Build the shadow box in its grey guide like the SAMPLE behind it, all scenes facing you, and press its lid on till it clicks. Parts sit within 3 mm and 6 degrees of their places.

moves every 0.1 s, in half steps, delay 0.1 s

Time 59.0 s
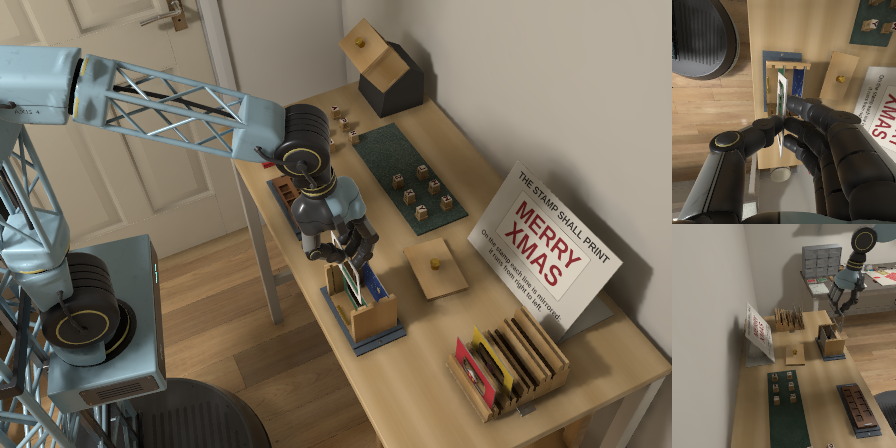C549 R491734442515599506590483540000t500488675i530509678m500509678r470509678e371629434

R493510504
R499504501
hold
hold
R500506500501498501500
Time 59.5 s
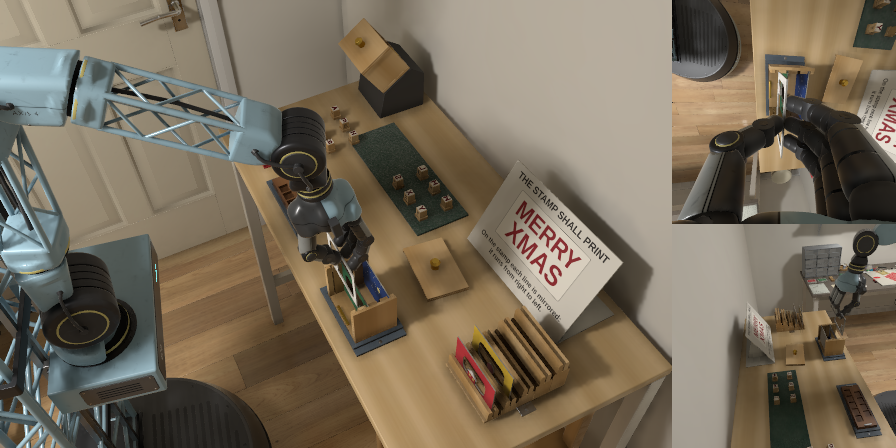C549 R489737443515599507590484540000t500488675i530509678m500509678r470509678e370629434

R499512499503496503500
R501516499
R500518500
R500520500
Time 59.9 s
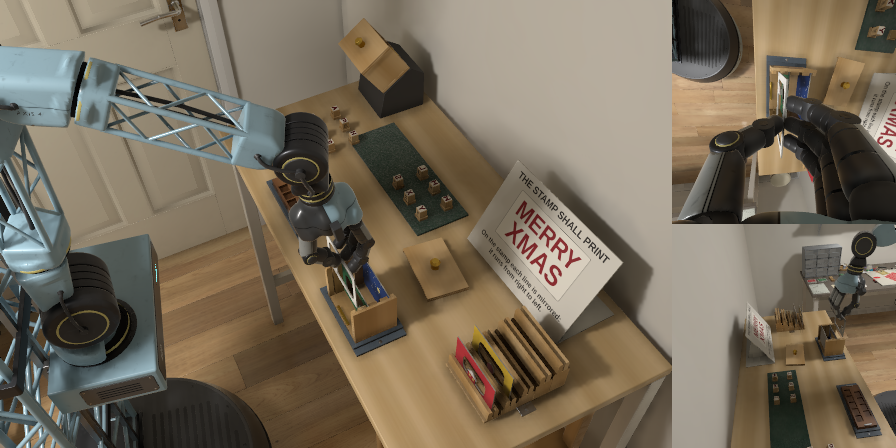C549 R489739443513599508590485542000t500488675i530509678m500509678r470509678e372629434

R499522499
R500528500
R500538500
R500550500
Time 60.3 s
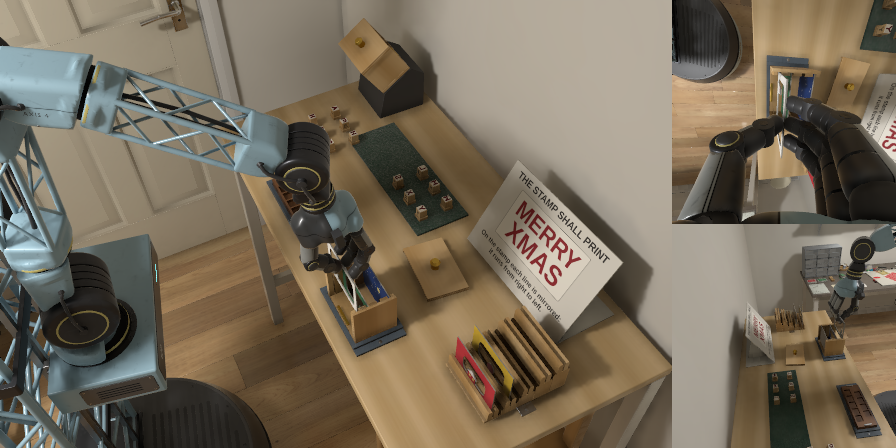C549 R489743443513599508590485542000t500488675i530509678m500509678r470509678e374629435

R500556500
R500550500
R499542499t500506498i500497499m500498499r500497499
R499530499t500502500i500499500m500499500r500499500
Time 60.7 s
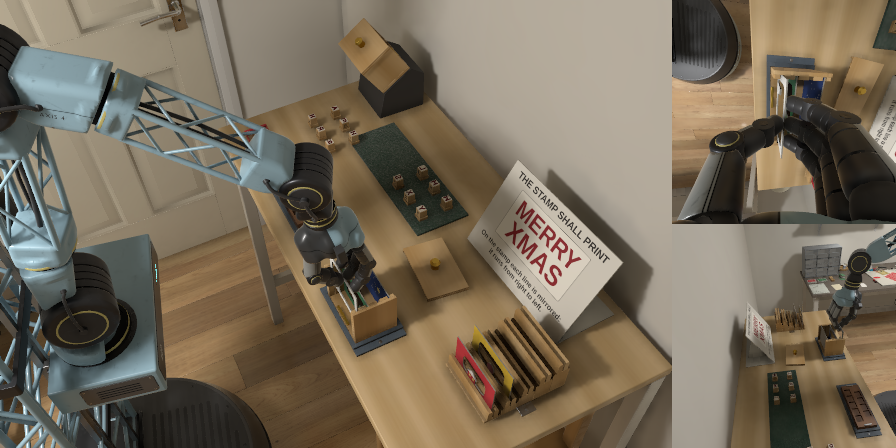C549 R489754443513599508590485542000t500488675i530509678m500509678r470508678e379629437

R500520500t500499500i500501500m500501500r500501500
R500512500
R500508500i500501500m500501500r500501500
R500502500t500499500i500501500m500501500r500501500
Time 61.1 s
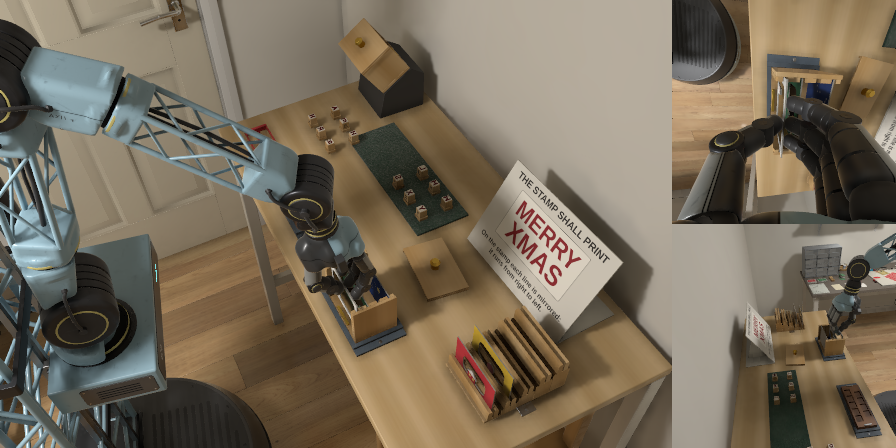C549 R489759443513599508590485542000t500487676i530511678m500510678r470510678e382629438

R500498500t500498500i500502500m500502500r500502500
R500494500
R500492500r500502500
Rm500501500r500502500
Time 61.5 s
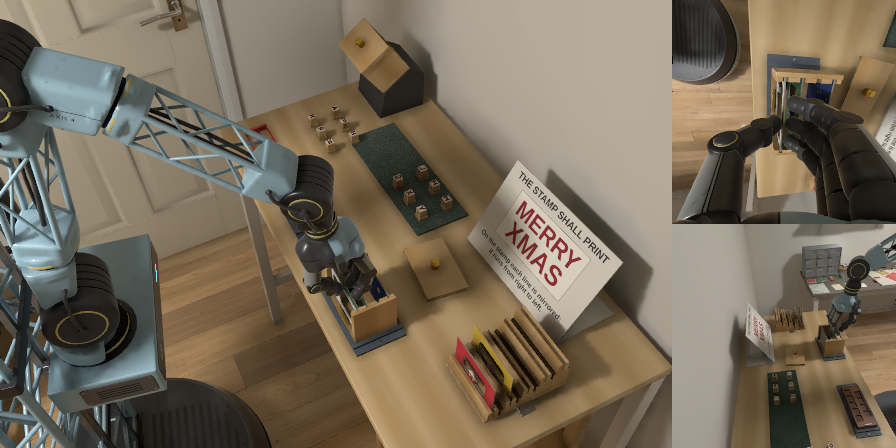C549 R489759443513599508590485542003t500485676i530512678m500512678r470511678e382629438

Rm500501500
Ri500501500
hold
R500498500
R500496500
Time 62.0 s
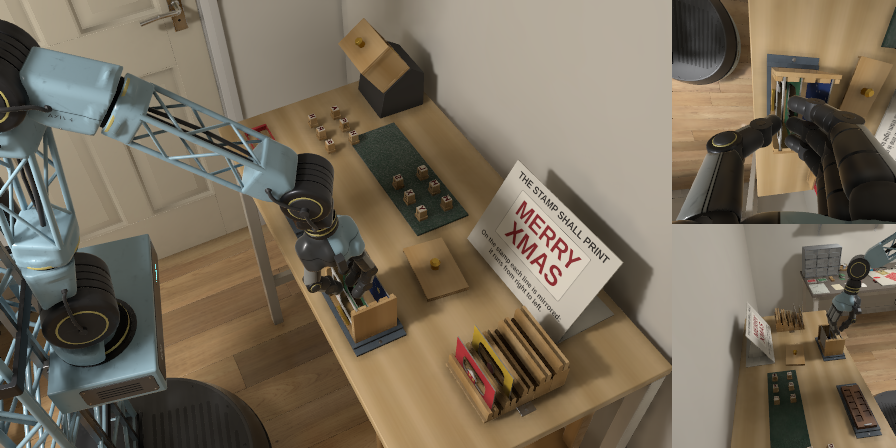C549 R489758443513599508590485542005t500485676i530513678m500513678r470513678e381629438

R501490499t500498500i500501500m500502500r500502500
R511480492500500497500
R524470482501500493500i500501500
R544470465504500490500i500501500
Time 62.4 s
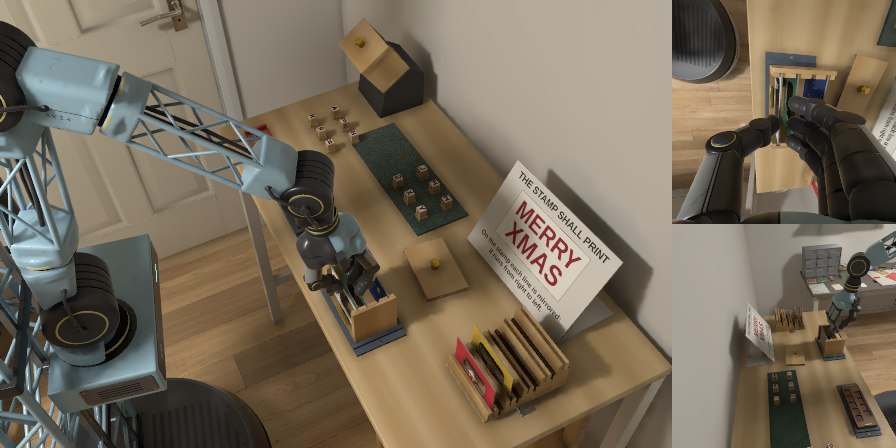C549 R491755442515599508589483542008t500483676i530514678m500514678r470515678e380629438

R564476451506502489500
R578486442507502487500
R585492438506500486500
R587494434506500483500
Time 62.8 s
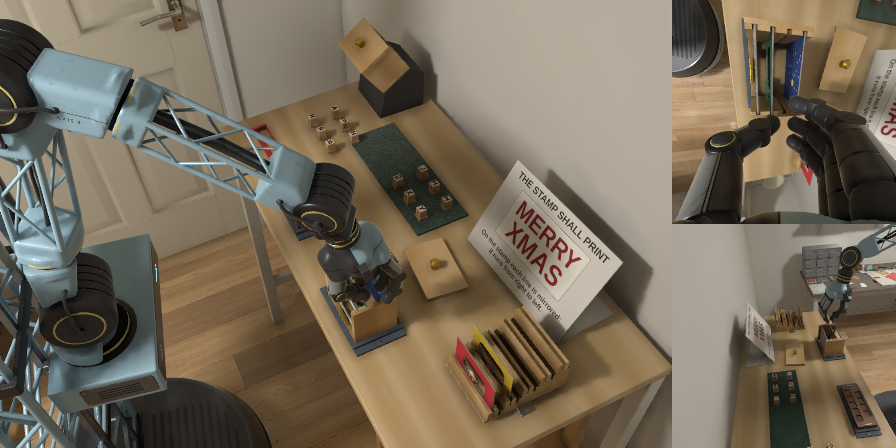C549 R504751432523597512588474540009t500483676i530515678m500515678r470515678e385630438

R587498434506502483500
R585500435507502484500
R588502435507500484500
R588506435506500483500e574524492
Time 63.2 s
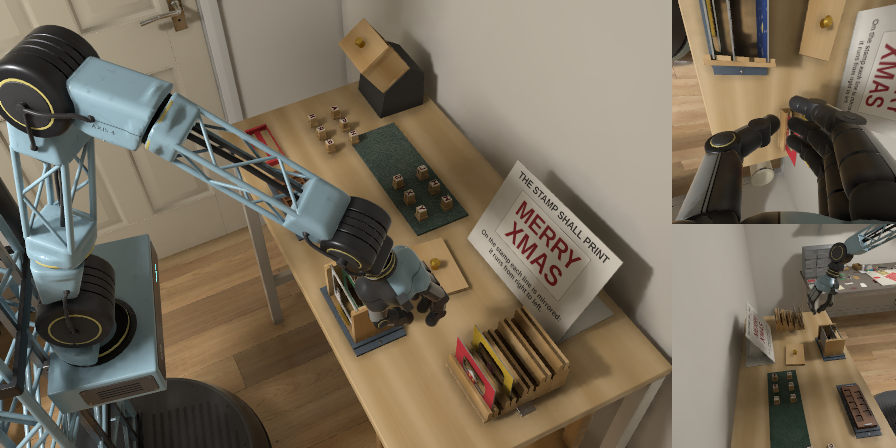C549 R522750418533593516585464538009t500483676i530515678m500515678r470515678e399633438

R585508435506502483500
R575512445504502484500
R564516451504502487500
R545518466504500490500
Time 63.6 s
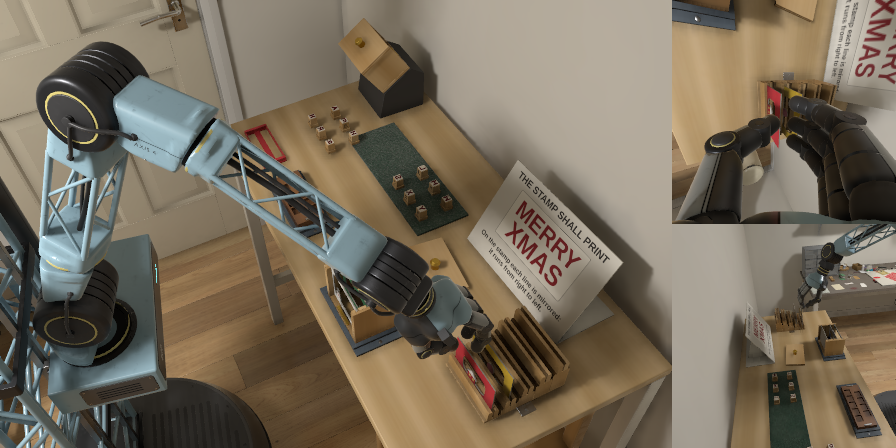C549 R538751407541589519581455537009t500483676i530515678m500515678r470515678e414638435

R530520479503500492500
R514516489
R504510499
R500504500
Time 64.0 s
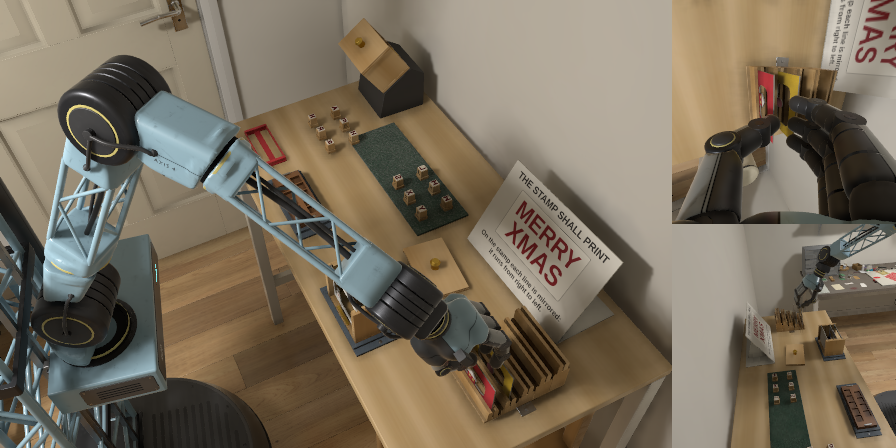C549 R545755401545587521579450536009t500483676i530515678m500515678r470515678e421641432

hold
R500500500
hold
hold
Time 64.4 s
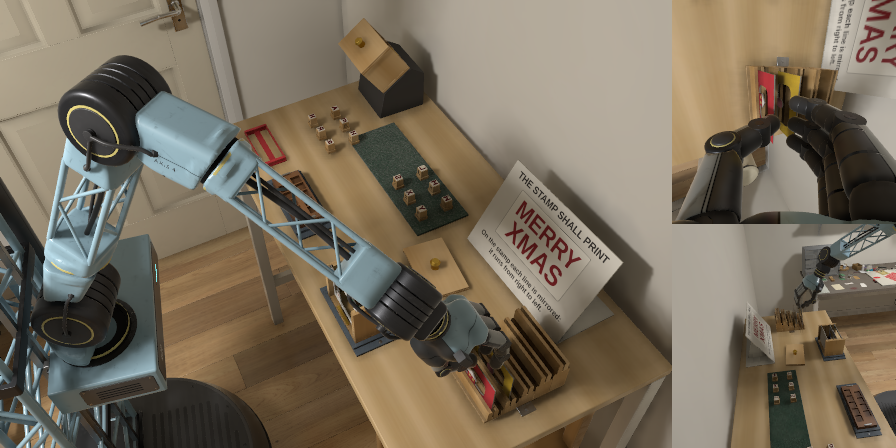C549 R545756401546587521579450536009t500483676i530515678m500515678r470515678e421642432

hold
R500508500500500503500
R501516499497500506500
R503524500496500510500
R501526501496500510500
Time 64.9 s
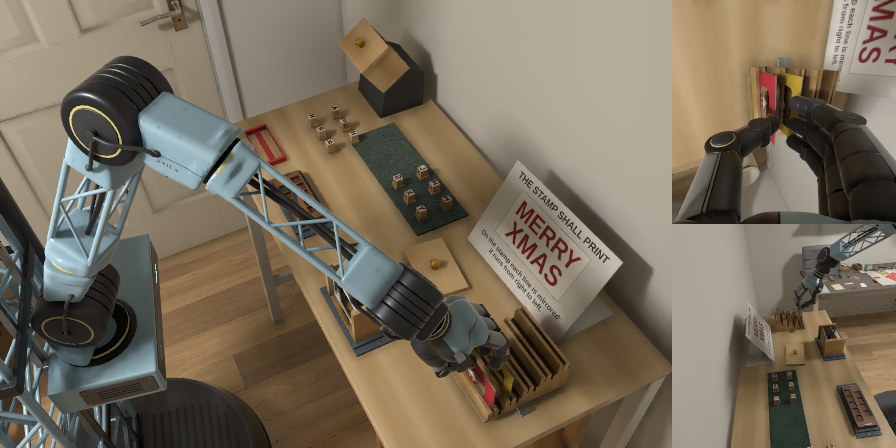C549 R545757401545587520579451536009t500483676i530515678m500515678r470515678e423642432

R501524501
R500520500
R499516499499500501500
R500512500t500502500i500498500m500499500r500498500
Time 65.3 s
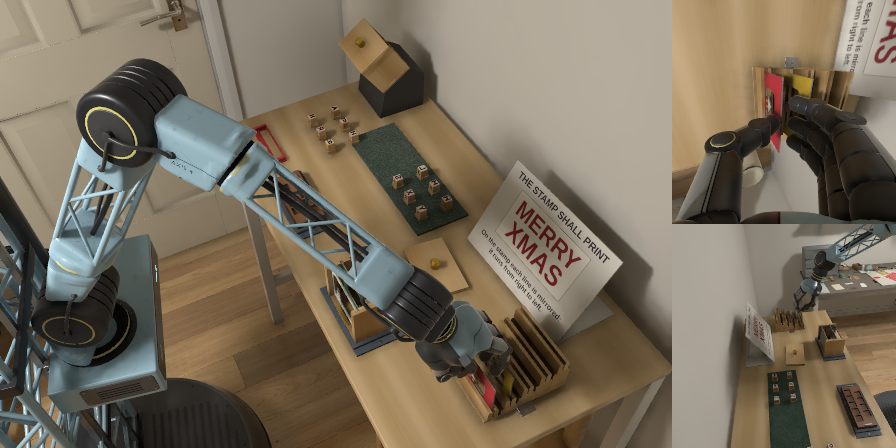C549 R545762401540590518582456537009t500483676i530515678m500515678r470515678e426644433

R500508500t500505500i500495500m500495500r500495500
R500506500t500505500i500495500r500495500
Rt500505500i500495500m500495500r500494500
Rt500501500i500495500m500495500r500495500
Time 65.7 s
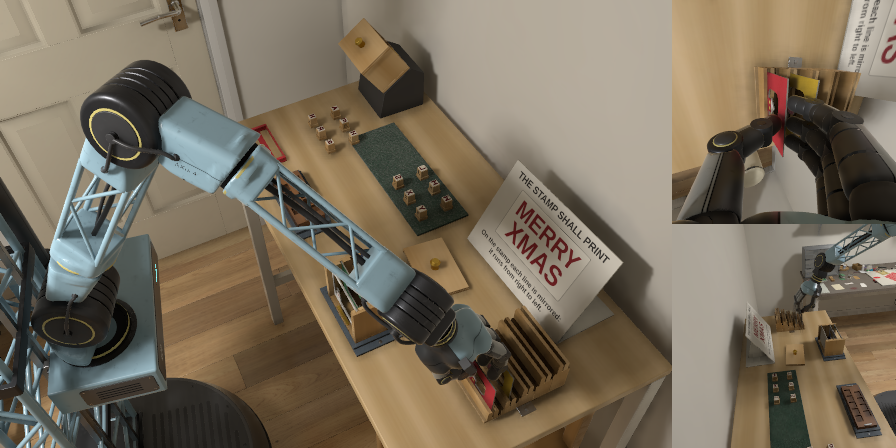C549 R545764401540590518582457537002t500486676i530512678m500512678r470512678e427645433

Rt500502499i500498499m500499499r500498499
Rt500505497i500498498m500498498r500498498
Rt500509496i500497498m500498498r500497498
R501496501496500510500
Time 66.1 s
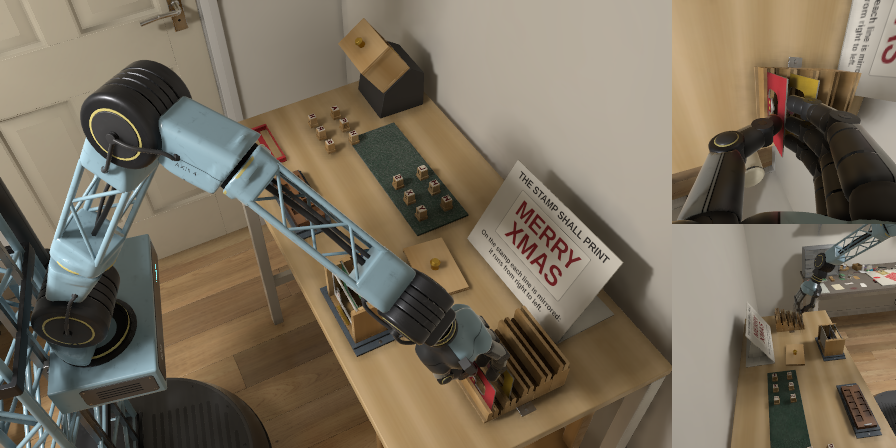C549 R545764401540590518582457537000t500486676i530510678m500510678r470510678e427645433

R504492501491500523500m500497499
R507488504487500530500t500507497
R506484503484500530500
R504474501487500524500
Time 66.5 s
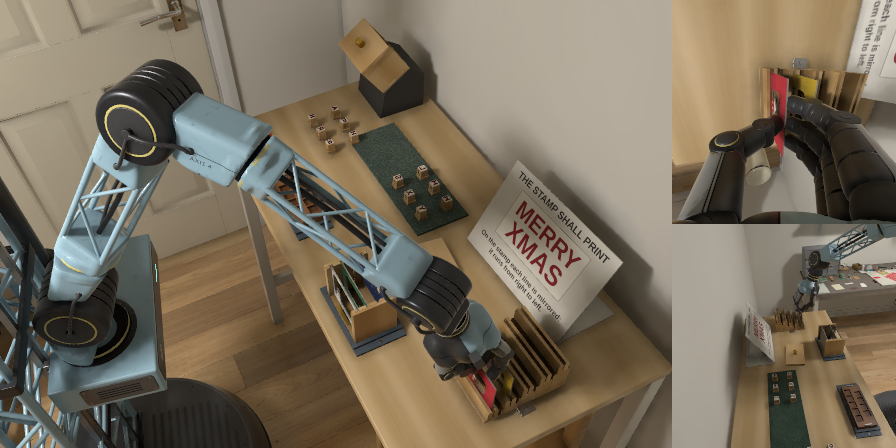C549 R546763402528595513587469539000t500488675i530510678m500510678r470510678e432647437

R501470501491500517500
R499462510496502510500e501502521
R491454523
R480448548499500501500
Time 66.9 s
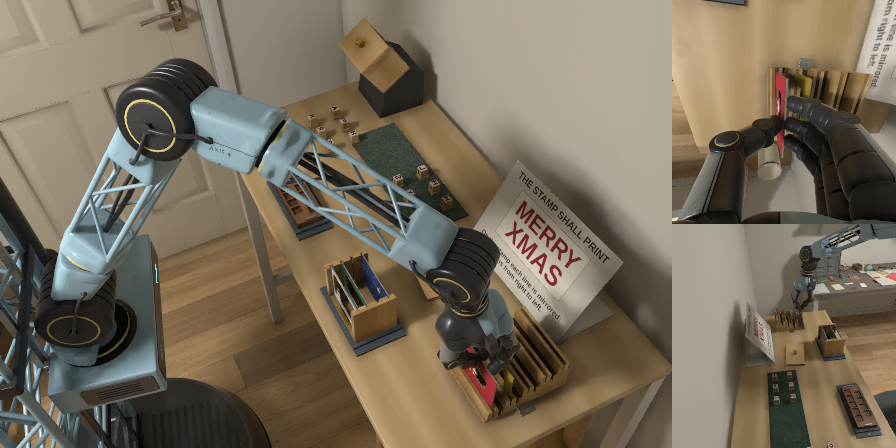C549 R545757402515599507590483540000t500488675i530510678m500510677r470509678e435650442

R467448564
R454452579
R443456582
R433460577
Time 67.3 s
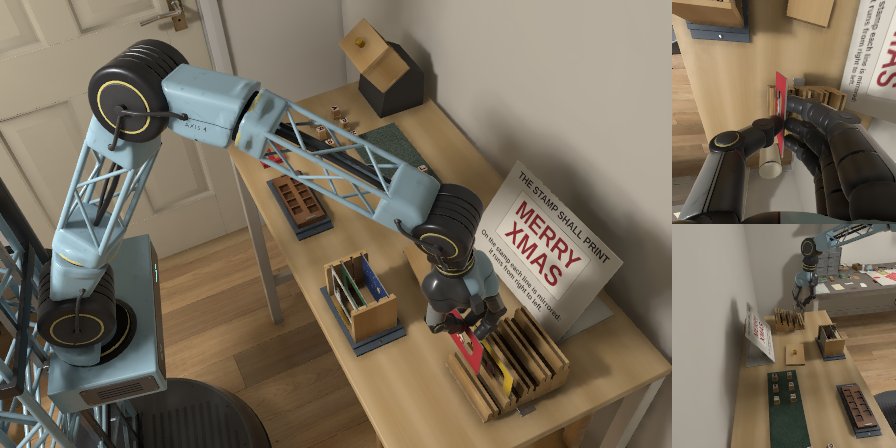C549 R539747415515599506590483540000t500488675i530510678m500510677r470509678e425644446

R428462575
R422468569
R418470565
R413472560
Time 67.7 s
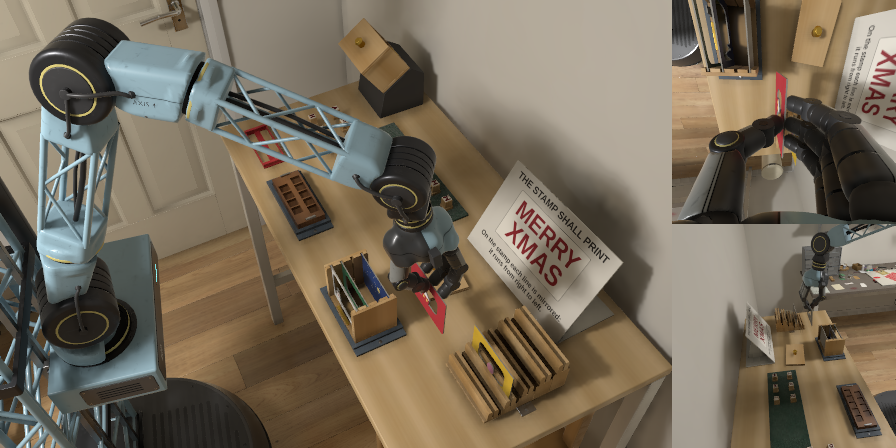C549 R527740429516599506590483540000t500488675i530510678m500510677r470509678e406636447

R412476559
R419484552
R432492542
R450502529
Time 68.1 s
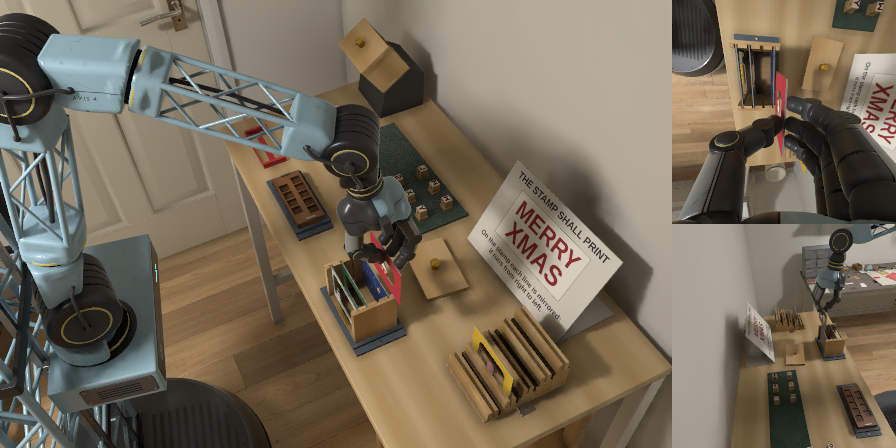C549 R507735443516599507590483540000t500488675i530510678m500510677r470509678e387630442

R465508521
R480510511
R493510504
hold
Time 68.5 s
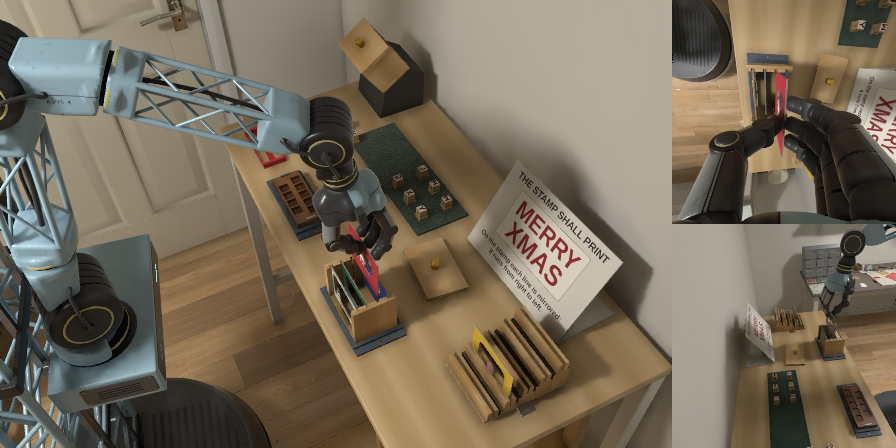C549 R499736448515599507590484540000t500488675i530510678m500510677r470509678e380629439

hold
hold
R500504500503498497500
R499512499503498494500
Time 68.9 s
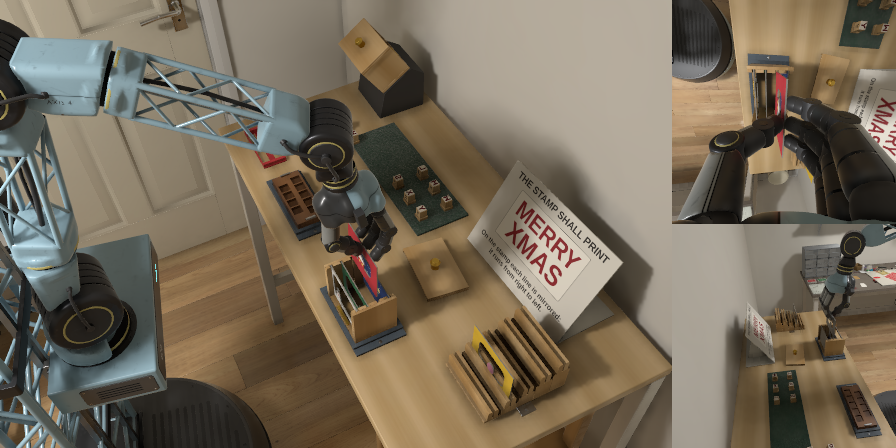C549 R499737448515599507590484540000t500488675i530510678m500510677r470509678e380629439

R497516497
R500516500
R501518501
R500522500
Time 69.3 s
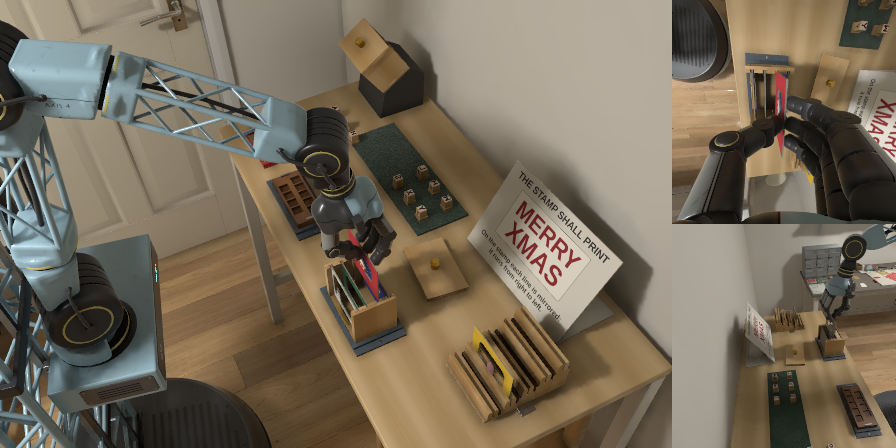C549 R499740448517598508589481541000t500488675i530510678m500510677r470509678e379629438

R499530499
R500538500
R500548500
R499554499
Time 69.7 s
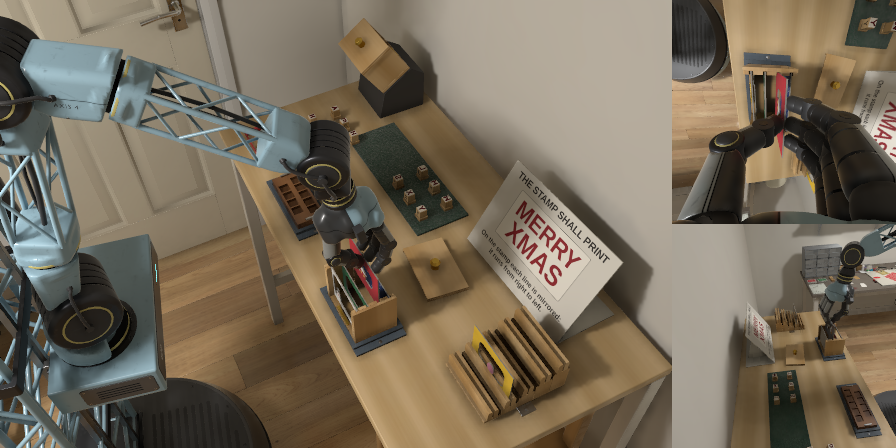C549 R499747448517598508589481541000t500488675i530510678m500510677r470509678e382630440

R500550500501500499500
R500542500t500505498m500498500
R500530500t500502500i500499500m500499500r500499500
R499520499t500499500i500501500m500501500r500501500
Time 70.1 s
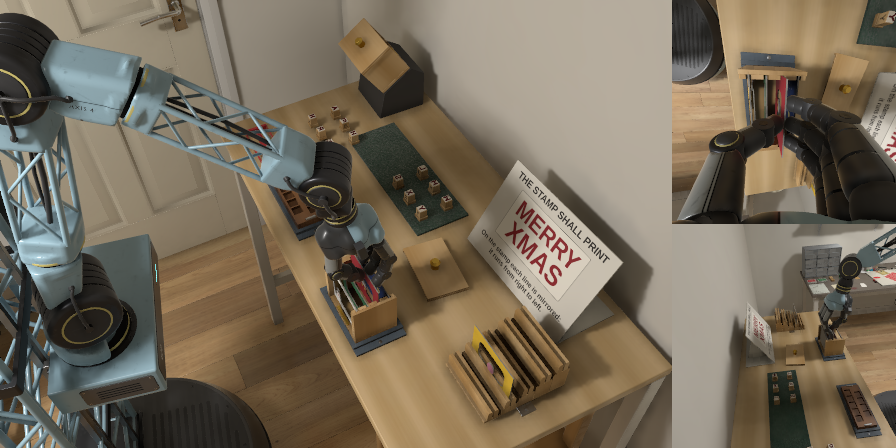C549 R499757448517598509589481540000t500488675i530510678m500510678r470509678e387630442

R499512499
R500506500i500501500m500501500r500501500
Rt500499500i500501500m500501500r500501500
R500498500t500498500i500502500m500502500r500502500
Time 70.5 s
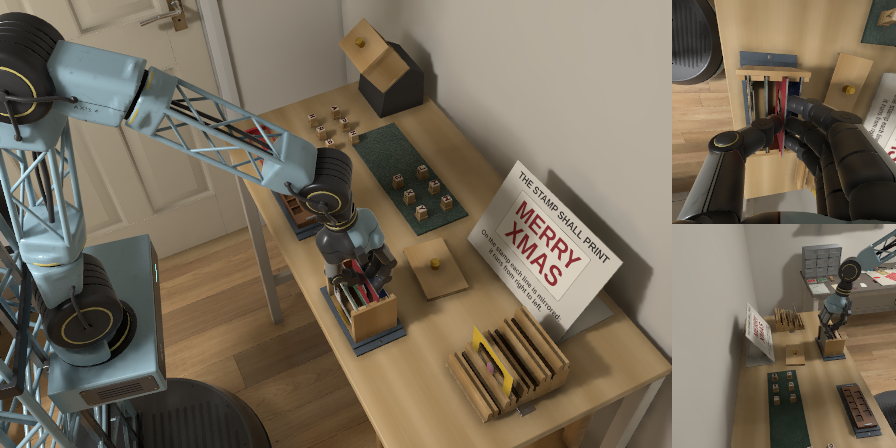C549 R499759448517598509589481540001t500487675i530511678m500511678r470511678e388631443

R500494500i500501500m500501500r500501500
R500492500t500497500
Rt500499500i500501500r500501500
Rm500501500
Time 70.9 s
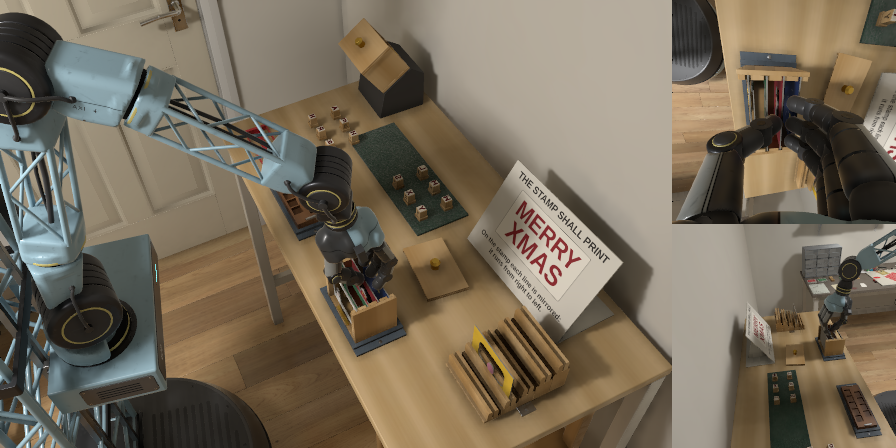C549 R499758448517598509589481540004t500485675i530512678m500512678r470512678e388631443

hold
Rr500501500
hold
R500498500
R500494500t500498500i500502500m500502500r500502500
R504482504497492497500t500494500i500506500m500506500r500505500
R513474510494484494500t500491500i500509500m500509500r500509500
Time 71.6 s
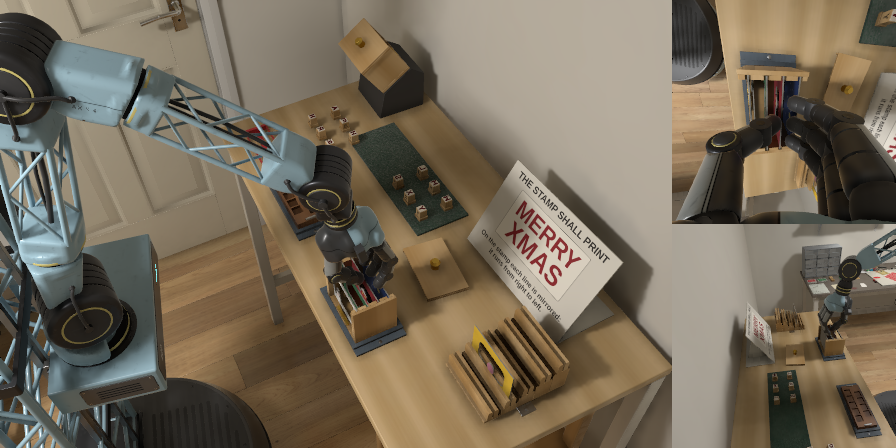C549 R499757448517598509589481540005t500485675i530513678m500513678r470514678e387630443

R528474520494478491500t500489500i500511500m500511500r500511500
R545480531493476490500t500490500i500510500m500510500r500510500
R558490538492474489500
R561498541492470489500
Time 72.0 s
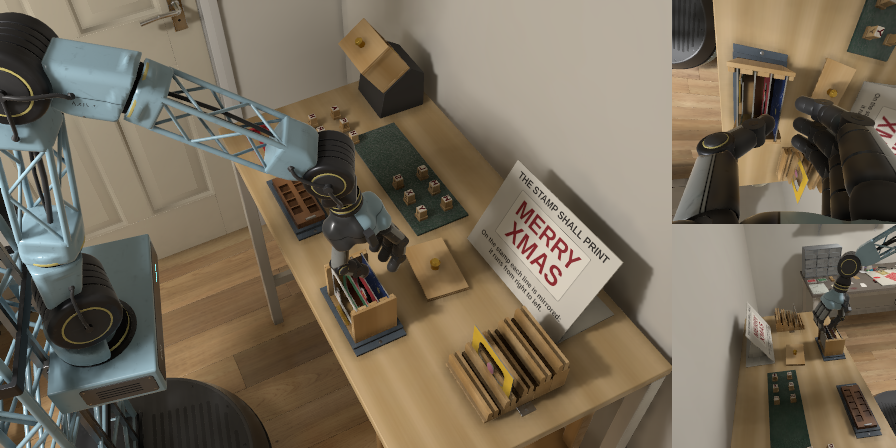C549 R505752451521597507582478553027t500474676i530524678m500524678r470524678e388631443

R561504541492468489500e538512536
R562506543492468486500
R562510543492468486500
R561516538492468486500
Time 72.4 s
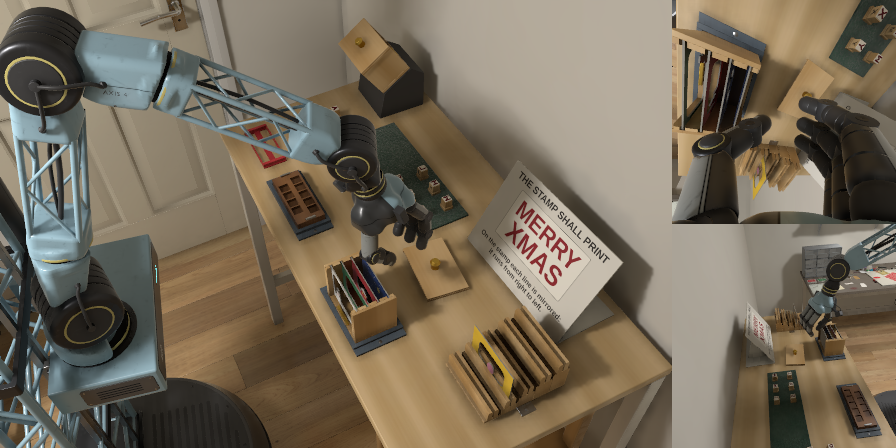C549 R518753460528596506566476572034t500471676i530528678m500528678r470527678e396633450

R559522537492470486500
R555528538492472486500
R545534531493474487500
R531540520494476489500
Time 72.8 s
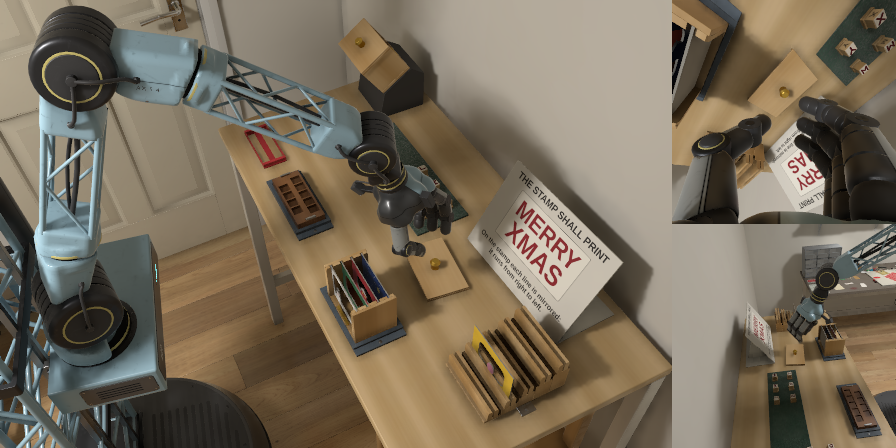C549 R529756467534594507548477584034t500471676i530528678m500528678r470527678e405636455

R517534511496480490500
R507526504496486493500
R501518501
R500510500
